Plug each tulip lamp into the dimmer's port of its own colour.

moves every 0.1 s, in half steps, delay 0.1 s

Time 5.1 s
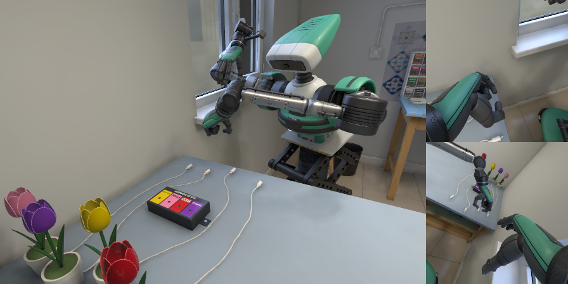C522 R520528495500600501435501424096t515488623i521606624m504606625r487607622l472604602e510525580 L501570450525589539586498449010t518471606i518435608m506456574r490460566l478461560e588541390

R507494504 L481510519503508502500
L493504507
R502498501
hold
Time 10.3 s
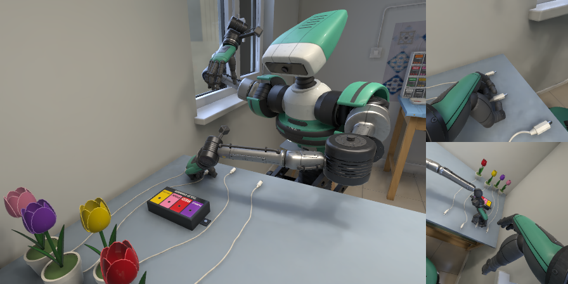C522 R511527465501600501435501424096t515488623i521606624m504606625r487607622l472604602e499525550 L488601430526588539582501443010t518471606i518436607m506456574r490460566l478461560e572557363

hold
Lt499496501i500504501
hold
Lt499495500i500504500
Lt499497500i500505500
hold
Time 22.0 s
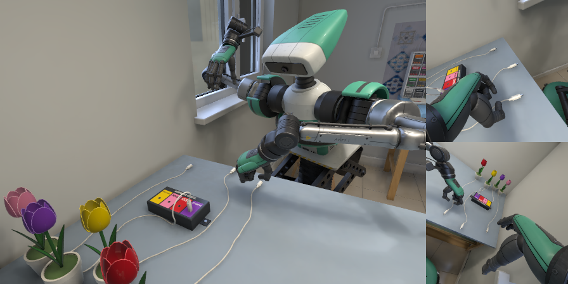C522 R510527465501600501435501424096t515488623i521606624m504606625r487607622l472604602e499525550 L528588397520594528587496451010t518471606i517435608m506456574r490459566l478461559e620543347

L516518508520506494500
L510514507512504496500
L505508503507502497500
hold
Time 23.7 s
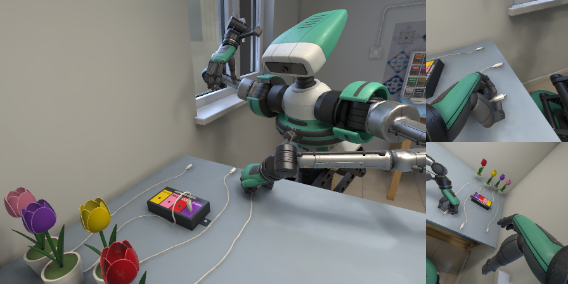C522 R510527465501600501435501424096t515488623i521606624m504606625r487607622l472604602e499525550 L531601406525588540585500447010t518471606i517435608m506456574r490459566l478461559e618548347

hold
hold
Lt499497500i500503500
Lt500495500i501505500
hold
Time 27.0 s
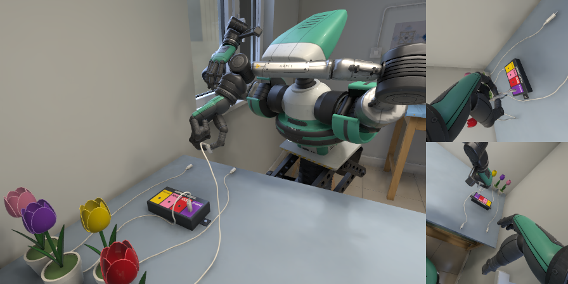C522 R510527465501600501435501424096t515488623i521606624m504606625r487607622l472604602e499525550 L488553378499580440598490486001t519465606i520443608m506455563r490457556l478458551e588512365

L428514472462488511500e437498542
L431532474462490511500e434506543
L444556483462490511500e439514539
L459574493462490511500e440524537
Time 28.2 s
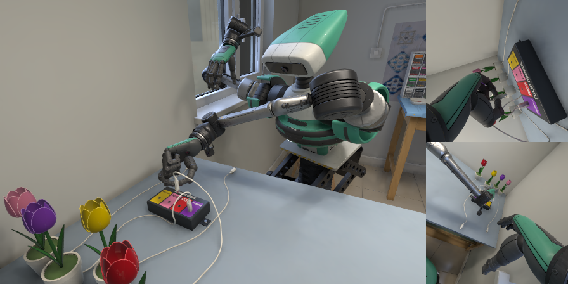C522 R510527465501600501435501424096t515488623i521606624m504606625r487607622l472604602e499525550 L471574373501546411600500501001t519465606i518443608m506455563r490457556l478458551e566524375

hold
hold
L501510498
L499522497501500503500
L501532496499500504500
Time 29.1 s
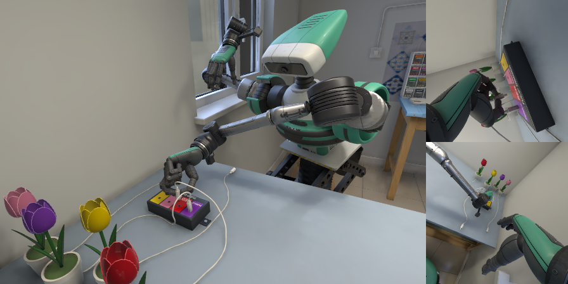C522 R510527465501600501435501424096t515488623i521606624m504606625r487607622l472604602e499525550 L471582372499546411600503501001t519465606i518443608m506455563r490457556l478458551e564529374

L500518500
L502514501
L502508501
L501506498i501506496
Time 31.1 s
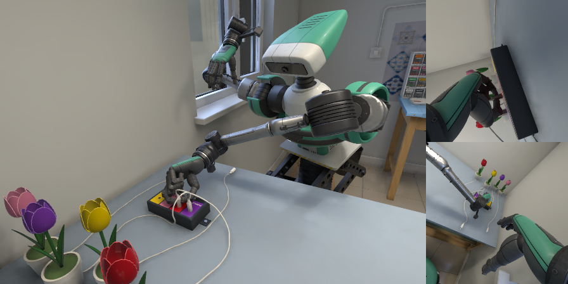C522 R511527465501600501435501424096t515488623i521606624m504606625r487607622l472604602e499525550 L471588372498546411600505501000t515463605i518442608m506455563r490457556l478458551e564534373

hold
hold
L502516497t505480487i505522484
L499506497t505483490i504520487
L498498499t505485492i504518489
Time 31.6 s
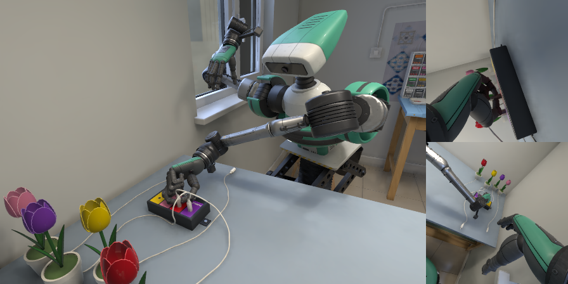C522 R511527465501600501435501424096t515488623i521606624m504606625r487607622l472604602e499525550 L471588372499546411600505501000t515463605i518442608m506455563r490457556l478458551e564534373

L498492499t504487493i503516490
L498492499t503487493i503515491
Lt502489494i502512493
Lt501491495i501510494
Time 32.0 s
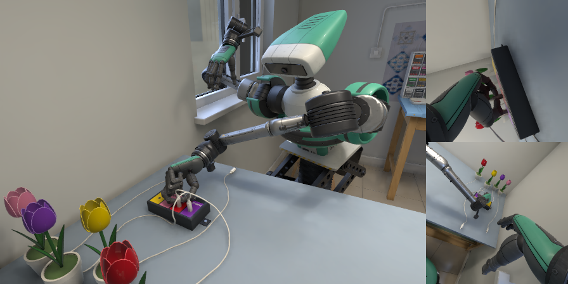C522 R510527465501600501435501424096t515488623i521606624m504606625r487607622l472604602e499525550 L471588372499547412600503501000t517464606i519443608m506455563r490457556l478458551e564534373

Lt501490494i502511494
Lt501489494
Lt500494497i501506497
L502500501t500499500i500499500
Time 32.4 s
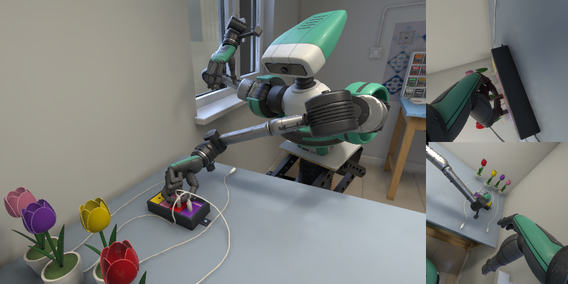C522 R510527465501600501435501424096t515488623i521606624m504606625r487607622l472604602e499525550 L471587372499546411600503501000t517464606i518443608m506455563r490457556l478458551e564534373

L502502504t500501500
L501502506t500502500i500498500
L500500514503500499500t500502500i500498499
L500496526506502499500t500503500i500497500
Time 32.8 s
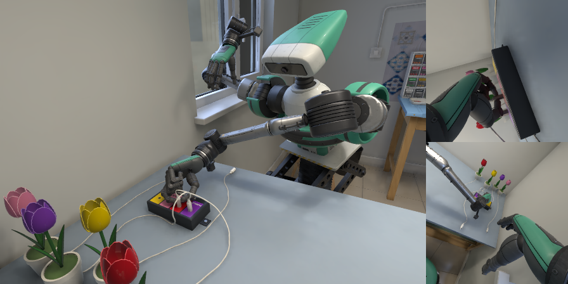C522 R510527465501600501435501424096t515488623i521606624m504606625r487607622l472604602e499525550 L471587372499546411600504501003t517466606i518441609m506455563r490457556l478458551e563534373

L500492536512504496500t500505501i499494500m500501504r500502503l500501503
L500488540522506493500t500503500i499495500m500501506r500501503e504486501
L499488542530508491500t501502500m500500506r500502506l501502506
L499488545534510491500i500499499m500500506l500501503
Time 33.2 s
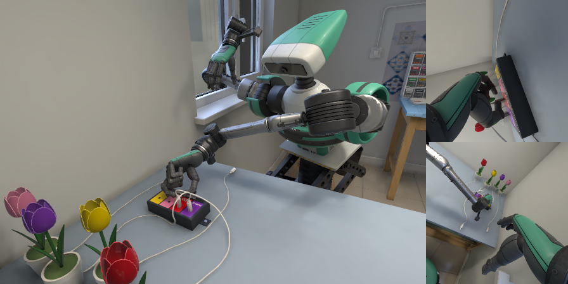C522 R510527465501600501435501424096t515488623i521606624m504606625r487607622l472604602e499525550 L471586380498556417600500498009t517470607i517436608m506456567r490458559l478459553e564532374

L498490547537510491500m500500506l500500503
L497488546537510491500r500500502l500500502
L497488546537510491500r500500502
L497492546537510491500r500500502
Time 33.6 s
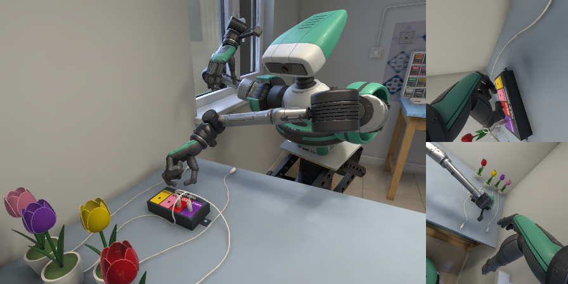C522 R510527465501600501435501424096t515488623i521606624m504606625r487607622l472604602e499525550 L470584391497577436599495489010t518471606i518435608m506456574r490459563l478460558e566532371

L497494546536510488500r500500502l501500501
L497494546536510488500
L497494546537512491500
L495496544537510491500r500501501l500501501
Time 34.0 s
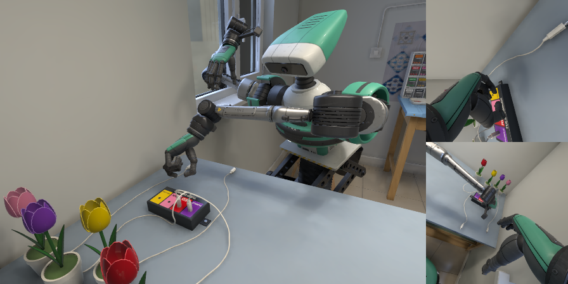C522 R510527465501600501435501424096t515488623i521606624m504606625r487607622l472604602e499525550 L470584402500590457598491480010t518471607i518435608m506456574r490459565l479460559e565535371

L495496544537510491500e494514501
L497498546535510490500
L497500546535512490500
L495502544537510491500
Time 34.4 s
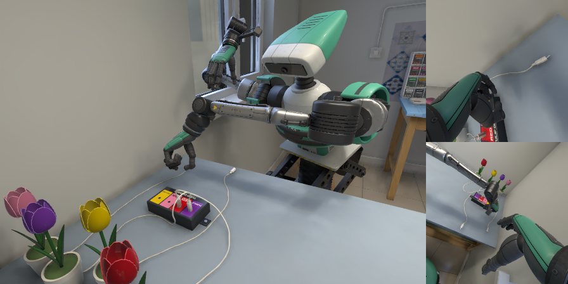C522 R510527465501600501435501424096t515488623i521606624m504606625r487607622l472604602e499525550 L469584410504597478595490472010t518471607i518435608m506456574r490460566l479461560e564539371

L496504543537510491500
L498506544537510491500
L499510545535510490500
L498512544535510490500
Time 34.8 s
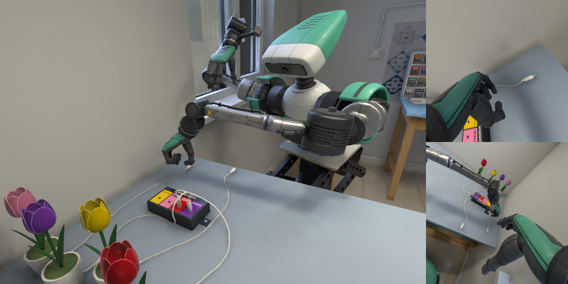C522 R510527465501600501435501424096t515488623i521606624m504606625r487607622l472604602e499525550 L468585420510599503592492462010t518471607i518435608m506456574r490460566l479461560e561546373

L499516542535510490500
L501520543537510491500
L504522538534510491500
L505524532532508492500
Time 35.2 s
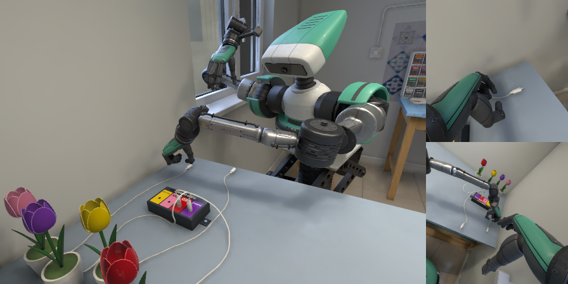C522 R510527465501600501435501424096t515488623i521606624m504606625r487607622l472604602e499525550 L468588430518595527589496454010t518471607i518435608m506456574r490460566l479461560e559554376

L506522520523506494500
L504516512515504495500
L503508507508504498500
L502506504506502499500
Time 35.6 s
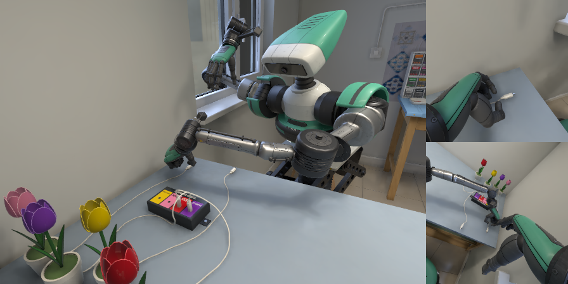C522 R510527465501600501435501424096t515488623i521606624m504606625r487607622l472604602e499525550 L469591434523589539587499450010t518471607i518435608m506456574r490460566l479461560e559560377

hold
hold
hold
L501508513500502500500
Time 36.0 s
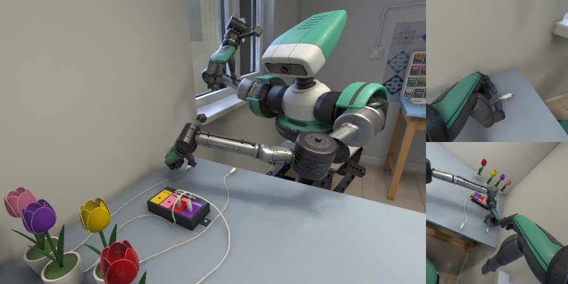C522 R510527465501600501435501424096t515488623i521606624m504606625r487607622l472604602e499525550 L470592435524588541586500450010t518471607i518435608m506456574r490460566l479461560e559560377

L503518525500506500500e493502510
L504526534500508500500e493504515
L505526532500506500500
L505528522500504500500
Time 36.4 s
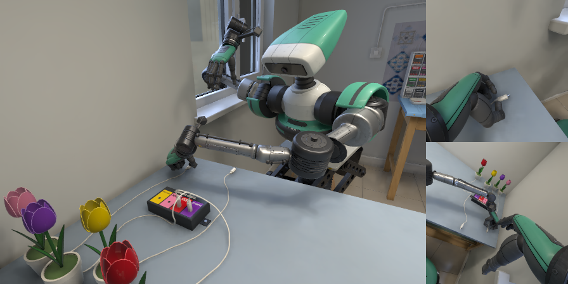C522 R510527465501600501435501424096t515488623i521606624m504606625r487607622l472604602e499525550 L471597441525588540584500446010t518471607i518435608m506456574r490460566l479461560e557561380

L502528511
L499522502
L500516500
hold
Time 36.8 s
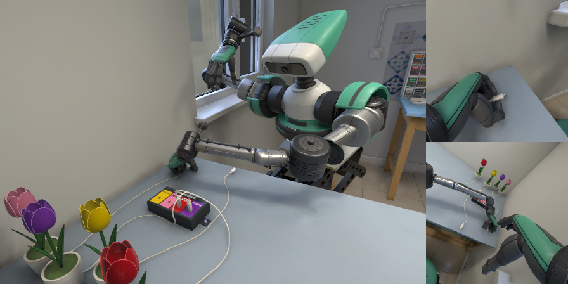C522 R510527465501600501435501424096t515488623i521606624m504606625r487607622l472604602e499525550 L470601442525588540584500445010t518471606i518435607m506456574r490460566l479461560e557564381

hold
L500506500
hold
Lt499500501i500501501
Lt499495501i500504501
hold
Li500505500
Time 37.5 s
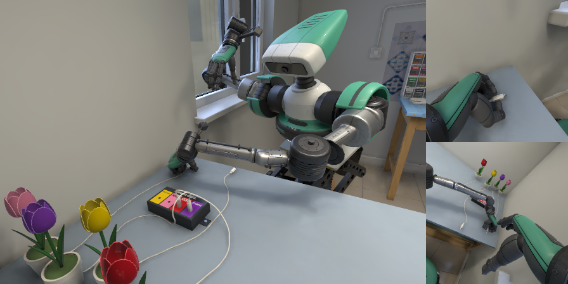C522 R511527465501600501435501424096t515488623i521606624m504606625r487607622l472604602e499525550 L470601442525588540584500445007t518469606i518437608m506456574r490460566l479461560e557564381

Lt499498500i500505500
Li500505500
Lt499498500i500505500
Lt499501499i500501499
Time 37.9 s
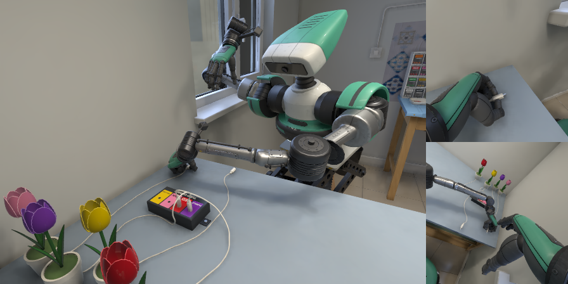C522 R511527465501600501435501424096t515488623i521606624m504606625r487607622l472604602e499525550 L470601442525588540584500445002t518466606i518442608m506456574r490460566l479461560e557564381

Lt500496497i501505497m500500498r500499498l500499498
Lt501491495i502508495m500500497r500500497l501500497
Lt501490495i502509495m500500497l501500497
L501494496498500499500t501490496i502510496m500500497r500500497l501499497
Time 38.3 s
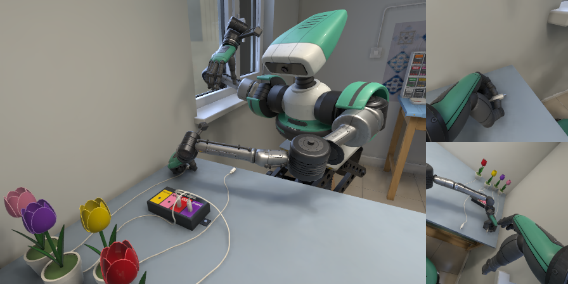C522 R510527465501600501435501424096t515488623i521606624m504606625r487607622l472604602e499525550 L470601442525588539584500445001t519465605i519443606m507456572r490460564l479461557e557564381

L498476492496500499500t500490496m500500497r500500497l501500498
L493452486489496502500t500492497i501509496m500500497r500500497l500500498
L490436479478494507500t500495498i499505497m500500497r500500497l500500498
L491430473469490511500t501496498i499504498m500500497l500500498
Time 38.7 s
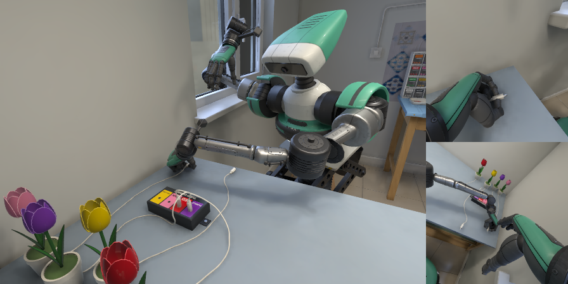C522 R510527465501600501435501424096t515488623i521606624m504606625r487607622l472604602e499525550 L469595440524590535585498447000t518465606i520444608m507456568r491460561l479461555e557558380

L492428468465490510500m500500497r500499497l500499498e501426491
L491430463463490509500m500500497l500499498e502424497
L490432460462490511500
L489434457462488511500m500499498r499499499l500499499
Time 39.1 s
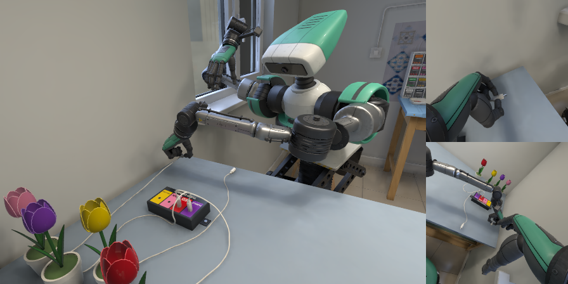C522 R510527465501600501435501424096t515488623i521606624m504606625r487607622l472604602e499525550 L467582432516598513588492454001t518466606i519443608m507456564r491459557l479459552e557544379

L492436454462488511500
L492440450462488511500r499499499l500499499
L493444448462490511500
L493448445462490511500
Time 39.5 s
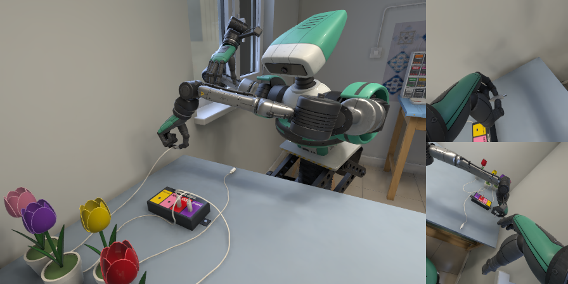C522 R510527465501600501435501424096t515488623i521606624m504606625r487607622l472604602e499525550 L465569421508599488593489464001t518466606i519443608m507455563r490458556l478458551e558533380

L492450442462490511500r500498499e510450511
L491454440462488511500
L493458438462488511500
L494466436463490509500
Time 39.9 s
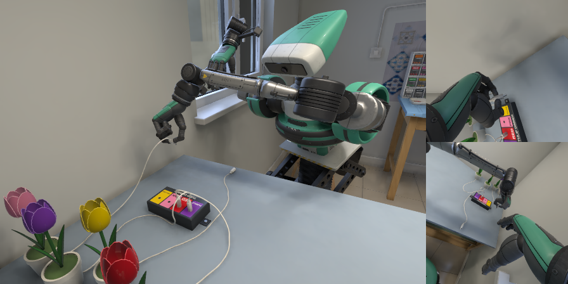C522 R510527465501600501435501424096t515488623i521606624m504606625r487607622l472604602e499525550 L463559407502592460596488476001t518466606i519443608m507455563r490457556l478458551e560524382

L494470432462490511500
L496478428462488511500
L497486427462488511500
L498502430462490511500
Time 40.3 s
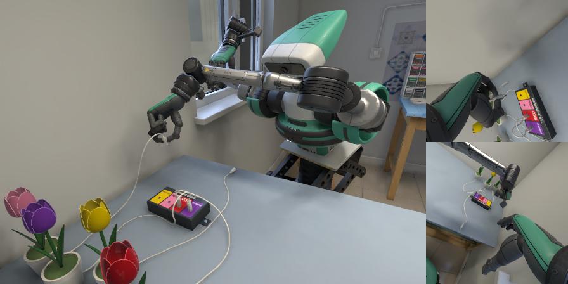C522 R510527465501600501435501424096t515488623i521606624m504606625r487607622l472604602e499525550 L462553392500578438599490487001t518466606i519443608m507455563r490457556l478458551e562521382

L500522431462490511500e509496489
L502544442462490511500e504500493
L504562457462490511500
L507574478467490510500i501505497
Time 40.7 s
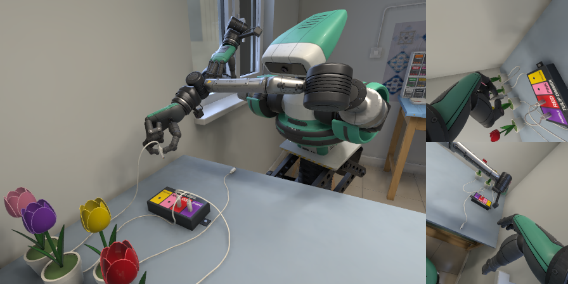C522 R510527465501600501435501424096t515488623i521606624m504606625r487607622l472604602e499525550 L462558380499562421600495495001t518466606i519443608m507455563r490457556l478458551e563521380

L507574493473490509500i501504497
L506564502480494506500t501495498i501505497
L504548505t500496498i500504498
L504530505
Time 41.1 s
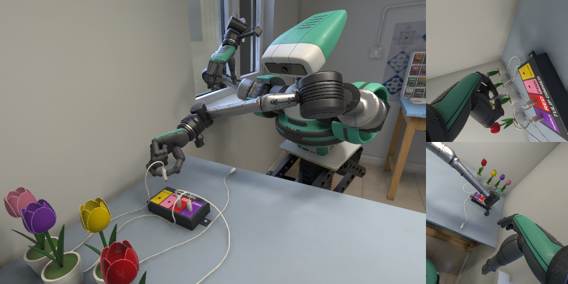C522 R510527465501600501435501424096t515488623i521606624m504606625r487607622l472604602e499525550 L463573378501546411600500501001t519465606i519443607m507455563r490457556l478458551e560526381

L503514502
Le498498503
L501500498
hold
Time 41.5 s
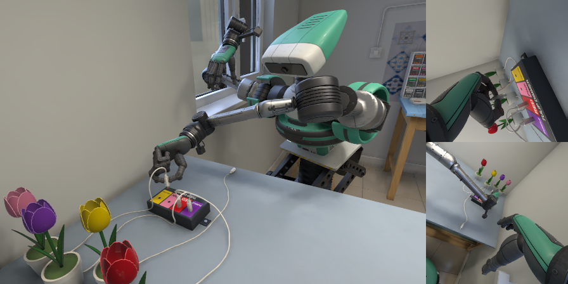C522 R510527465501600501435501424096t515488623i521606624m504606625r487607622l472604602e499525550 L463575378501546411600500501001t518465606i519443608m507455563r490457556l478458551e560527382

hold
hold
L500510500499500502500
L499520497499500504500
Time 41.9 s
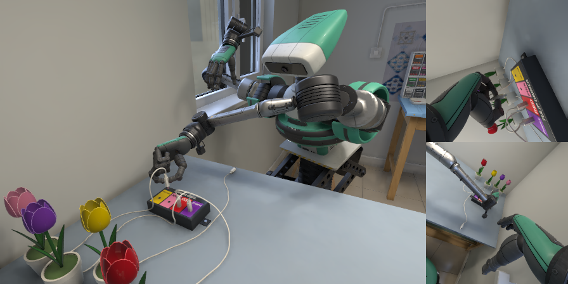C522 R510527465501600501435501424096t515488623i521606624m504606625r487607622l472604602e499525550 L463576378501546411600500501001t518465606i519443608m507455563r490457556l478458551e559527382

L499532497499500504500
L498532496501500506500
L499534497499500504500e495528492
L501528498e497530491
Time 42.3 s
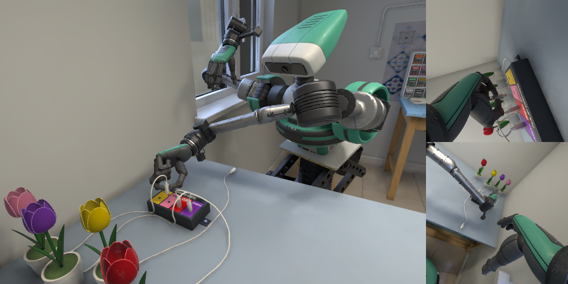C522 R510527465501600501435501424096t515488623i521606624m504606625r487607622l472604602e499525550 L463583377499546411600504501001t518465606i519443608m507455563r490457556l478458551e559531381

L501524498
L500516500
L502514501
L502508501
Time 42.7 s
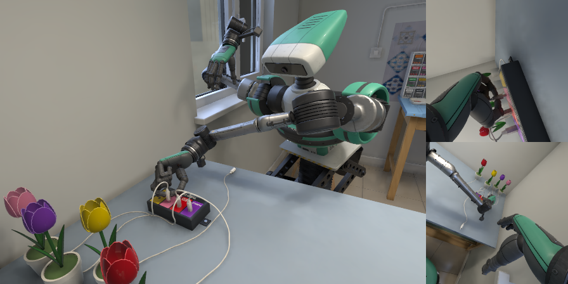C522 R510527465501600501435501424096t515488623i521606624m504606625r487607622l472604602e499525550 L463586377499546411600504501001t518465606i519443608m507455563r490457556l478458551e558535380

Lt502496498i501505497
Lt502495498i501506497
Lt502493497i502507496
Lt502492497i502508496
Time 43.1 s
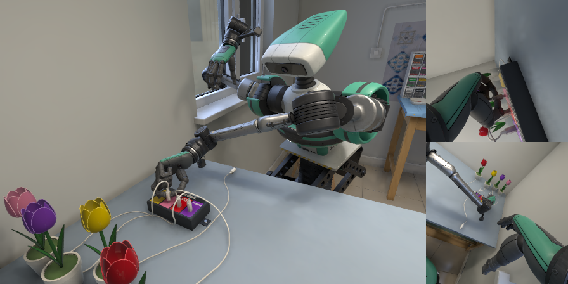C522 R511527465501600501435501424096t515488623i521606624m504606625r487607622l472604602e499525550 L463586377499546411600504501001t518465605i519443607m507455563r490457556l478458551e558535380

Lt502491496i502509495
Lt502490496i501510494
Lt502487494i502514492r500500501l500500501
L501506498t503479488i504520486m500500501
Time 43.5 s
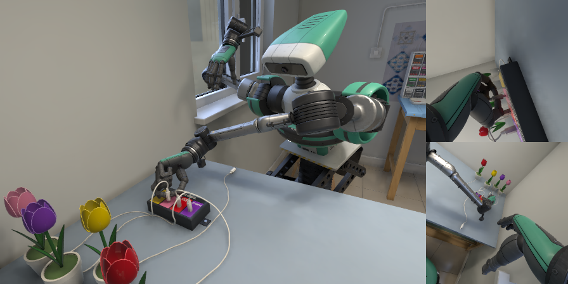C522 R511527465501600501435501424096t515488623i521606624m504606625r487607622l472604602e499525550 L463586377499546411600504501001t518465606i519444607m507455563r490457556l478458551e558535380

L499510497t504477485i505521484
L501514496t504475484i506523483
L502518497m500500499r500500499
L504522498l501500499
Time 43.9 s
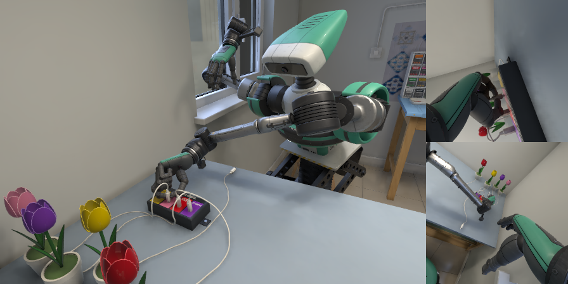C522 R511527465501600501435501424096t515488623i521606624m504606625r487607622l472604602e499525550 L463587377499546411600504501000t518464606i519443608m507455563r490457556l478458551e558535380

L504526498i506523482
L504530498
L503530495
L505530496501500498500
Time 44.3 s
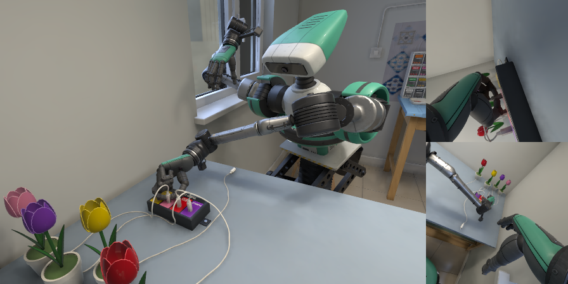C522 R511527465501600501435501424096t515488623i521606624m504606625r487607622l472604602e499525550 L463588377498546411600506501000t516463605i518443608m507455562r490457556l478458551e558536380

L503532495
L503532495e498520496
hold
hold
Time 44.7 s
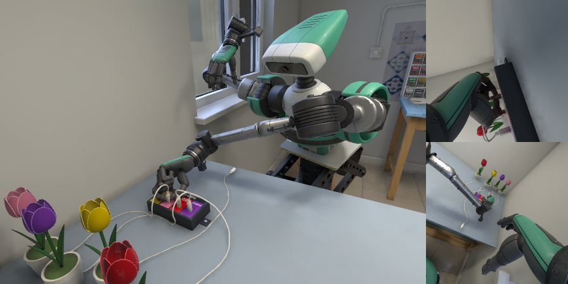C522 R511527465501600501435501424096t515488623i521606624m504606625r487607622l472604602e499525550 L463589377498546411600506501000t515463605i518442608m507455562r490457556l478458551e558538379

L503526495
L501516496t505481488i505522485
L499506497t505484491i504519488
L497498498t505486492i504517490
L497492498t504487493i503515491
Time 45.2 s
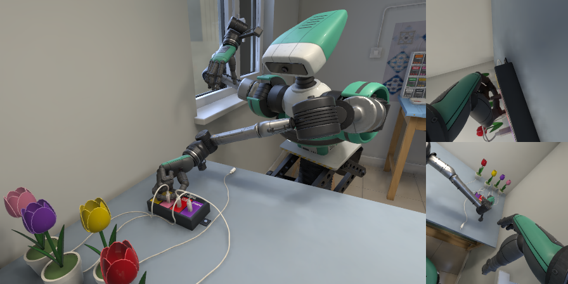C522 R511527465501600501435501424096t515488623i521606624m504606625r487607622l472604602e499525550 L463588377499547412600505501000t516464605i518443608m507455562r490457556l478458551e558538379

L498492499t503487493i503514492
Lt502488494i503513493
Li502512493
Lt501489494
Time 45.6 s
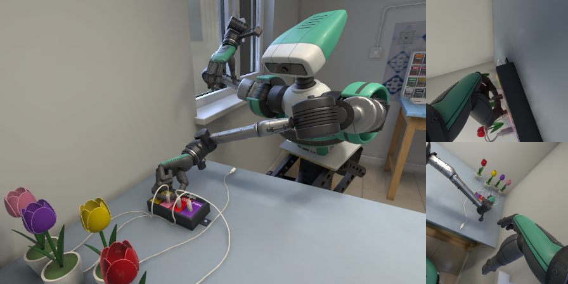C522 R510527465501600501435501424096t515488623i521606624m504606625r487607622l472604602e499525550 L463588377499546411600504501000t517465606i518444608m507455562r490457556l478458551e558537379

Li502511493
Lt500494497i498507496
L501504503t499500500i497502499
L501504506t499501500i497500499
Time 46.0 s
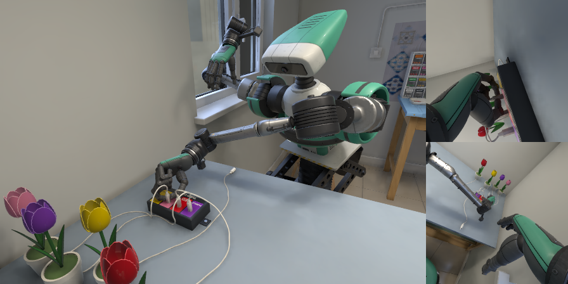C522 R510527465501600501435501424096t515488623i521606624m504606625r487607622l472604602e499525550 L463588377499546411600504501001t517465606i520443609m507455562r490457556l478458551e558537379

L501502506t500502500i500498499
L503500514503500499500t500502500i499498499
L504496527504500498500t500503500i499498500
L508492536512504496500t500505501i498494500m500501504r500502504l500501503
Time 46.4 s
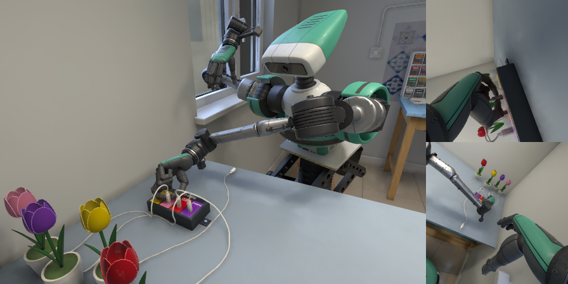C522 R510527465501600501435501424096t515488623i521606624m504606625r487607622l472604602e499525550 L463588379499547412600504501004t517467606i519441608m507455562r490457556l478458551e557537380

L514488540522508493500t500503500m500501506r500501504
L522486540530508491500m500500507r500502507l501502506e521480478
L528486542534510491500m500500506l500501503
L532486540535510490500m500500506r500500503
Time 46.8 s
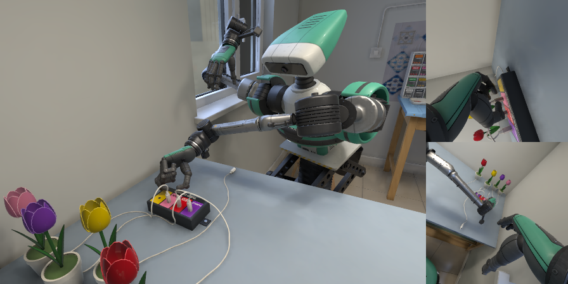C522 R510527465501600501435501424096t515488623i521606624m504606625r487607622l472604602e499525550 L467586388497563422600499495010t517471606i517436608m507456570r490459562l479460556e561534376

L535488537536510488500r500500502l500500502
L539488535536510488500r500500502
L540492533538512489500
L541494532538512489500r500500502l500500502
